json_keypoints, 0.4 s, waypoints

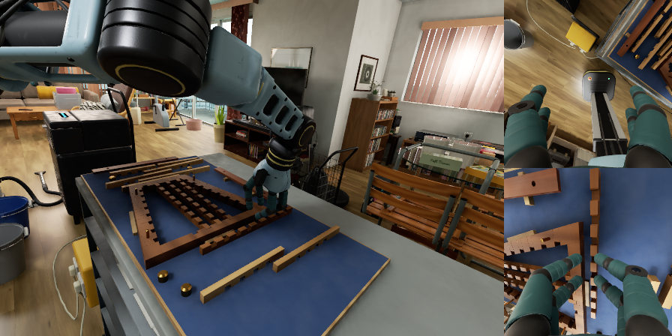R 354 -577 71, 16 25 -96, -53 -80 -30, 16, tips 19 -16 131, 19 16 131, -19 16 131, -19 -16 131. L 385 143 308, 0 0 -100, 0 -100 0, 112, tips 19 66 131, 19 -66 131, -19 -66 131, -19 66 131. Base. Camera -172 -666 372, 91 21 -35, 25 -97 8
{"right": {"points": [334.3, -606.7, 185.9, 363.1, -562.9, 76.5, 344.3, -591.3, 66.0], "thumb": [18.7, -15.5, 130.6], "index": [18.6, 16.3, 131.2], "middle": [-18.6, 16.3, 131.5], "ring": [-18.6, -15.9, 130.8]}, "left": {"points": [385.2, 143.0, 428.0, 385.1, 77.4, 307.8, 385.1, 209.1, 308.1], "thumb": [18.5, 66.1, 131.0], "index": [18.6, -66.1, 131.1], "middle": [-18.6, -66.1, 131.1], "ring": [-18.6, 66.1, 131.0]}, "base": [0.0, 0.0, 0.000]}

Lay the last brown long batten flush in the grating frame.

{"right": {"points": [334.6, -606.9, 143.4, 362.9, -562.8, 34.0, 344.5, -591.2, 23.5], "index": [18.6, 16.4, 131.1], "middle": [-18.6, 16.4, 131.4], "ring": [-18.6, -16.0, 130.8]}, "left": {"points": [385.2, 143.0, 427.9, 385.1, 77.3, 307.9, 385.1, 209.0, 308.0]}, "base": [0.0, -0.1, 0.000]}
